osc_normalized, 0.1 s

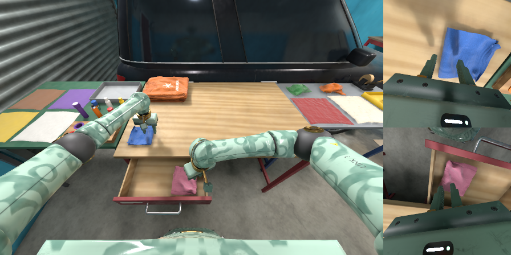R 344 -23 842, 3 7 -100, -45 89 5, 16. L 593 235 842, 0 4 -100, -1 100 4, 48. Base. Head 0 49. Camera 136 0 1396, 66 0 -75, 0 -100 0

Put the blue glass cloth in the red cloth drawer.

[-0.020, -0.019, 0.000, 0.014, -0.008, 0.089, 0.71, 0.002, -0.001, -0.016, 0.000, 0.000, 0.000, 0.13, 0.000, 0.000, 0.000, 0.000, 0.000]
